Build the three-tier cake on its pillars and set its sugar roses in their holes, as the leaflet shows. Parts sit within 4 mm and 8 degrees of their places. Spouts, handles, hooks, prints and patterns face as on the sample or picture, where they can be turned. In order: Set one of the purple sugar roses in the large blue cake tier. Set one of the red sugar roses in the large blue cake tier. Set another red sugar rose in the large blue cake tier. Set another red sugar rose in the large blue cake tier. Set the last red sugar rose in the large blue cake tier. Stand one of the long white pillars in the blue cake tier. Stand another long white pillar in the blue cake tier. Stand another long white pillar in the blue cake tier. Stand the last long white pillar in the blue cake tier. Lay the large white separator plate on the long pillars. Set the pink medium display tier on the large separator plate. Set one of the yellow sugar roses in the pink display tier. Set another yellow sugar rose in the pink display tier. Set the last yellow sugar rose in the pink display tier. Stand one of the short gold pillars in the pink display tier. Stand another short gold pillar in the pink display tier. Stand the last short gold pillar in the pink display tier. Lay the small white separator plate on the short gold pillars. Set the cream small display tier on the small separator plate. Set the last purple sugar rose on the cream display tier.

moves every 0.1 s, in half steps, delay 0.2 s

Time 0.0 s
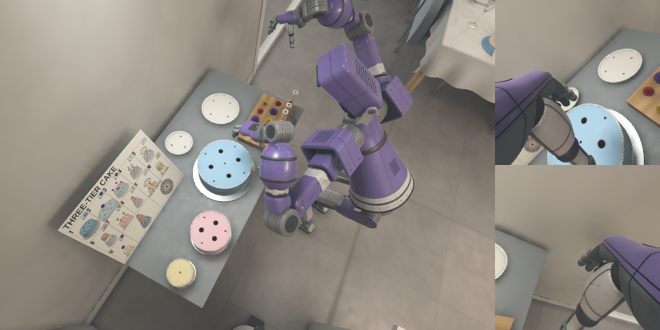C564 R552707497500600500424500565096t515488623i521606624m504606625r487607622e632694508 L523730385500600500576500435096t515512623i521394624m504394625r487393622e547727310

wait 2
R500502500 L500502500
Re502496501 Le505496495
Re504492501 Le508490494
Re503490503 Le508488492
Re505490503 Le510488492
Re505488503 Le511486490
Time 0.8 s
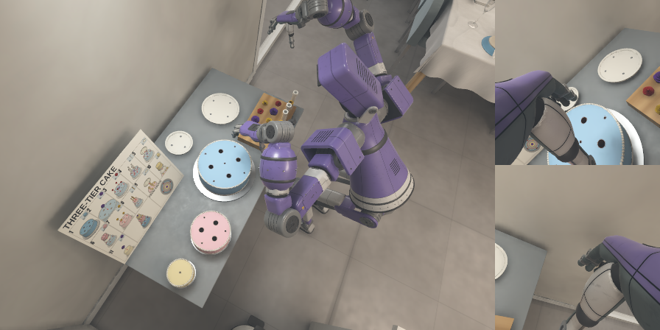C564 R552707497500600500424500565096t515488623i521606624m504606625r487607622e633693508 L523730385500600500576500435096t515512623i521394624m504394625r487393622e549725308

Re507488504 Le513484489
Re507484504 Le515480490
Re507484504 Le516480488
Re508482502 L500502500e516478488
